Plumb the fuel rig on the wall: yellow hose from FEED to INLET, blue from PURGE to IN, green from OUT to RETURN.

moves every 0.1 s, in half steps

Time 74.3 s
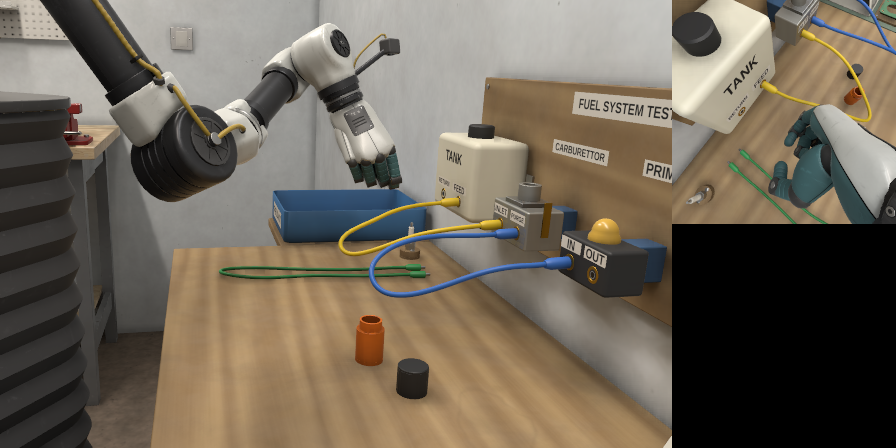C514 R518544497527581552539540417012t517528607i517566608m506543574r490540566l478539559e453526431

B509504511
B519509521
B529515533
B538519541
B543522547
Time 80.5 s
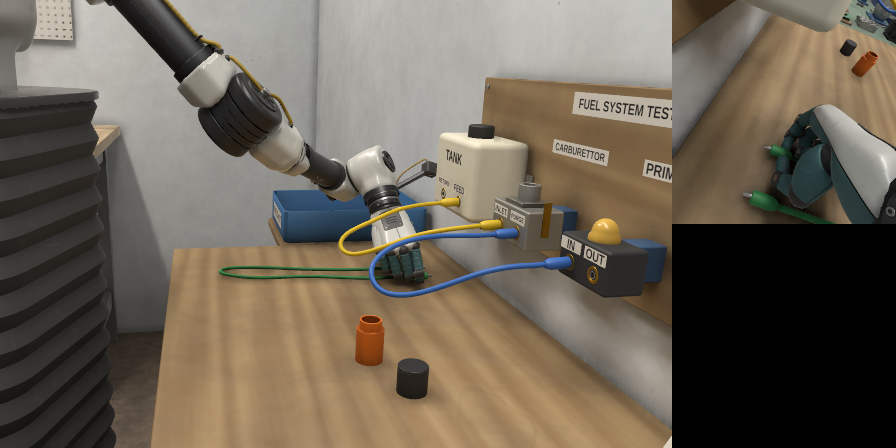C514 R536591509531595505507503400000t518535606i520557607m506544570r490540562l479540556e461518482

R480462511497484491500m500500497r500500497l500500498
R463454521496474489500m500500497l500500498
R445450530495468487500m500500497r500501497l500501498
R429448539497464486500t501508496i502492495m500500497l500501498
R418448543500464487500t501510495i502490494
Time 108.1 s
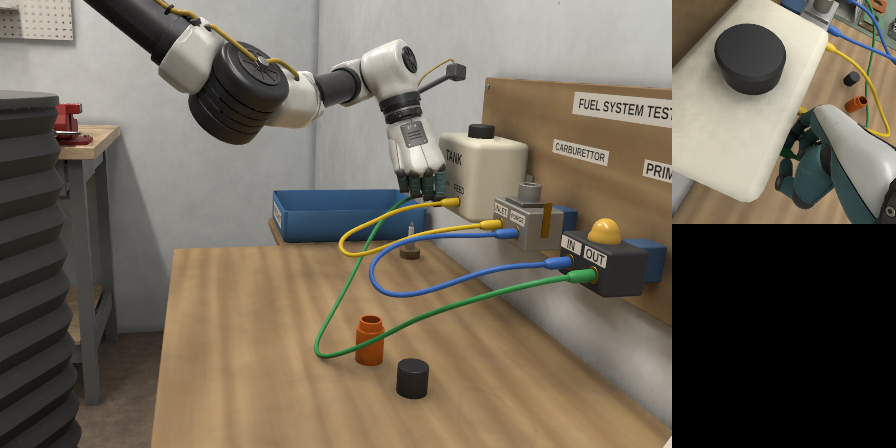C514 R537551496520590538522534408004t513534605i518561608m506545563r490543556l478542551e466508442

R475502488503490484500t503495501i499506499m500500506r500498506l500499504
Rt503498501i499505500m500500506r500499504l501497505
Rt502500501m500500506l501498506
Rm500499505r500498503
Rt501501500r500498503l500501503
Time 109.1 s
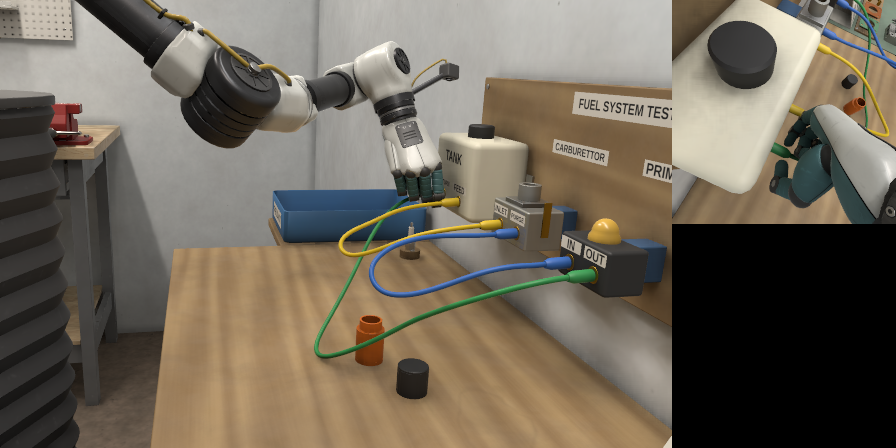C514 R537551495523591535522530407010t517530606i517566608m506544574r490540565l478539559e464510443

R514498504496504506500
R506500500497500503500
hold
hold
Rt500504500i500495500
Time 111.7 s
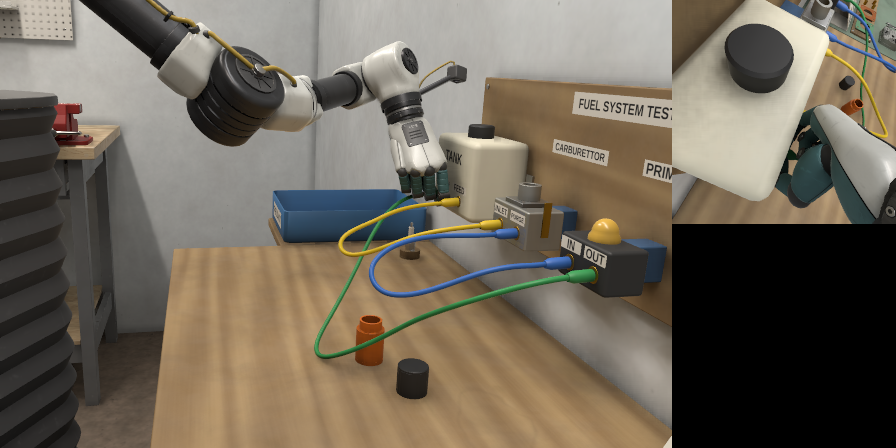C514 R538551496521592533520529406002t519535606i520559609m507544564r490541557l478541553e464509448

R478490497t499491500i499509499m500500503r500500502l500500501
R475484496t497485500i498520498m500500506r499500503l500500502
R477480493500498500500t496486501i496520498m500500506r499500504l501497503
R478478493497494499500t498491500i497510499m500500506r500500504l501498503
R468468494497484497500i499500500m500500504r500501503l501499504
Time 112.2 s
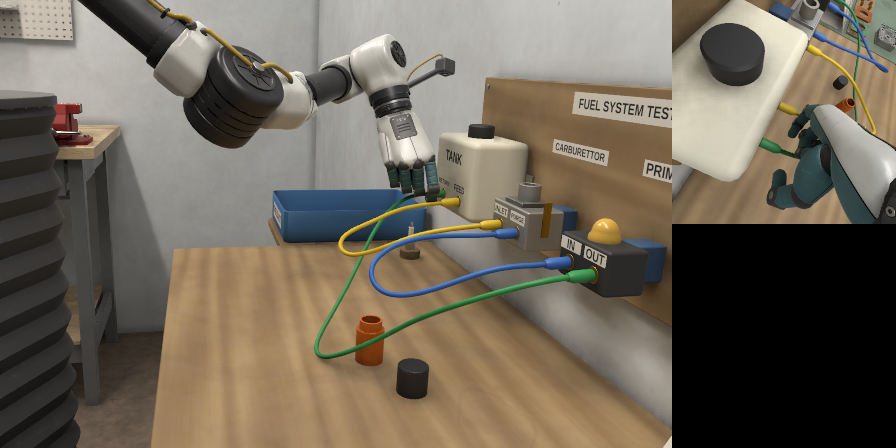C514 R533548495521592533522528407029t515518607i516580607m507544571r490541562l479539556e465509442

R454460501497474497500t501499500i500497501m500500503r500500502
R433454515497460499500r500500502l500500502
R419456530501450502500l500500501
R417462537501448504500r500500501l500500501
R426472536504452505500r500499501
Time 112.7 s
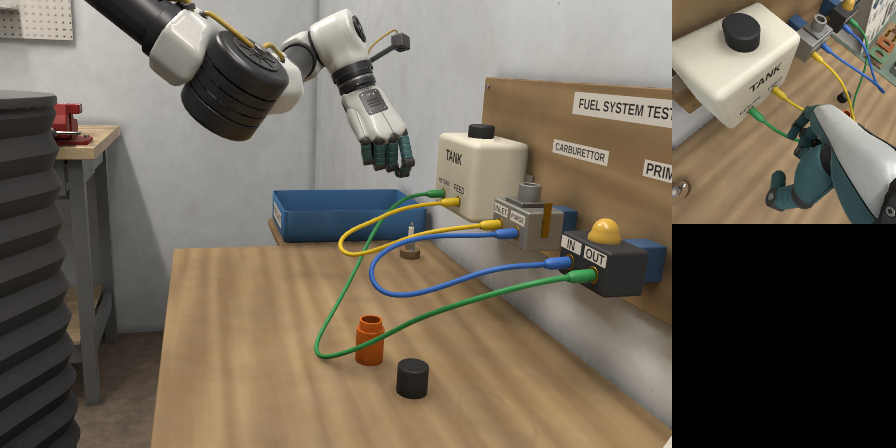C514 R520540498512592537548527416028t516517607i516577608m507544574r490541565l479539559e467505429

R446484527501466504500
R465492514501478504500
R481496507
R492496503
hold
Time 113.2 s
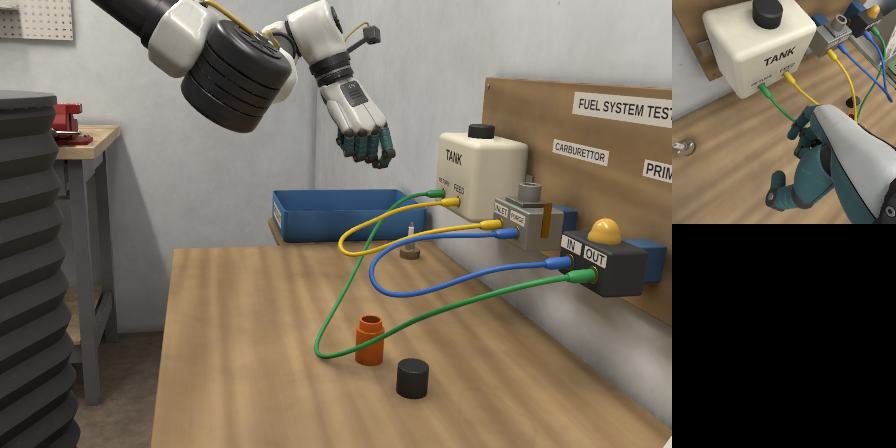C514 R509537502502592539564529429028t516517607i516577608m507544574r490540566l479539560e468503426

hold
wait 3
R498496501500498500500
hold
hold
hold
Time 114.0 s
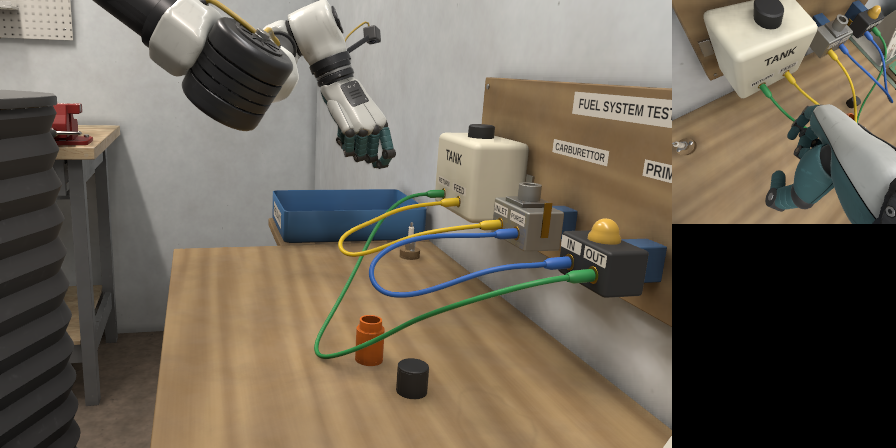C514 R509537502501592539564529429028t516517607i516577608m507544574r490540566l479539560e469502425

hold
hold
hold
hold
hold
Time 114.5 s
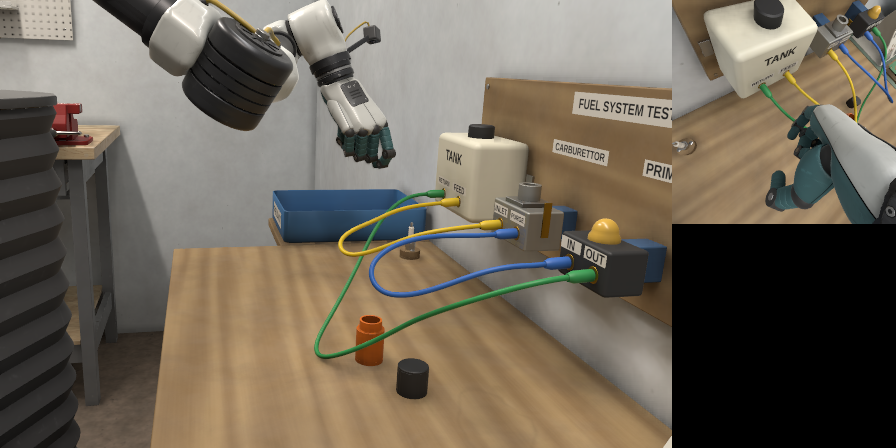C514 R509537502501592539564530429028t516517607i516577608m507544574r490540566l479539560e469502425

done
